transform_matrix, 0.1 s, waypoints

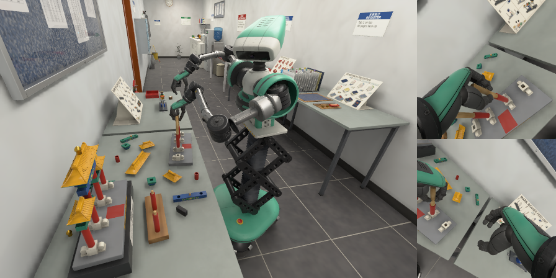R 417 -299 285, 1 0 -100, 100 8 1, 41, tips 15 19 124, 24 75 125, 6 75 125, -10 40 66, -21 39 59. L 454 -109 182, 3 0 -100, -95 30 -3, 6, tips 16 -36 124, 24 -57 125, 7 -57 125, -10 -43 56, -22 -41 51. Base. Camera 536 983 672, -21 -84 -50, -97 22 3
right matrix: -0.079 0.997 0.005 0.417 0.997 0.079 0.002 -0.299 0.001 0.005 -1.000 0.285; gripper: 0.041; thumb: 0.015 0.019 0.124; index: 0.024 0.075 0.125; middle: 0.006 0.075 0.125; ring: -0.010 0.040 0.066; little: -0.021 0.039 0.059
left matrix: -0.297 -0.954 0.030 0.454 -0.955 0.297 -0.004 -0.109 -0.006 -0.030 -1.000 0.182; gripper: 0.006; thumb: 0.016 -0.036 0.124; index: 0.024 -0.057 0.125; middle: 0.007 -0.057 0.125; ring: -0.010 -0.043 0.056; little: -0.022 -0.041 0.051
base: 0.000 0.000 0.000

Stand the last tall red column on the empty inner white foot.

right matrix: -0.082 0.997 0.004 0.417 0.997 0.082 0.002 -0.298 0.002 0.004 -1.000 0.284; gripper: 0.040; thumb: 0.015 0.018 0.124; index: 0.024 0.074 0.125; ring: -0.010 0.040 0.065; little: -0.022 0.040 0.059
left matrix: -0.297 -0.955 0.020 0.454 -0.955 0.297 -0.012 -0.108 0.005 -0.022 -1.000 0.182; gripper: 0.007; thumb: 0.016 -0.035 0.124; index: 0.024 -0.058 0.125; middle: 0.006 -0.058 0.125; ring: -0.011 -0.043 0.056; little: -0.021 -0.041 0.051
